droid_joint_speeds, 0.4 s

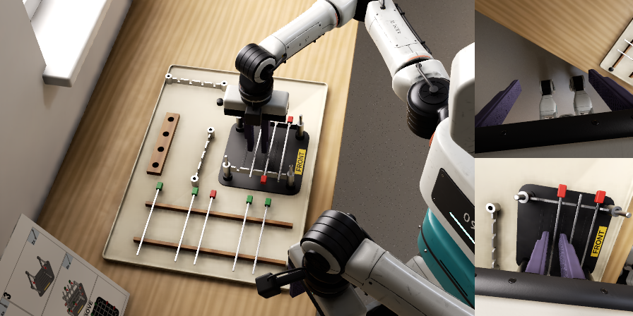R joints 80 104 -78 120 -87 91 -36, 291 -482 42, 0 0 -100, -79 61 0, 20. L joints 128 11 -100 76 -53 97 -116, 441 24 263, 0 0 -100, 0 -100 0, 128. Torso joints 260. Camera 704 362 1260, -24 -55 -80, -90 44 -4

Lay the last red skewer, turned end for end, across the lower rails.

[0.03, 0.00, 0.09, -0.01, 0.05, 0.10, 0.00, 0.85, 0.00, 0.00, 0.00, 0.00, 0.00, 0.00, 0.00, 0.00, 0.000]
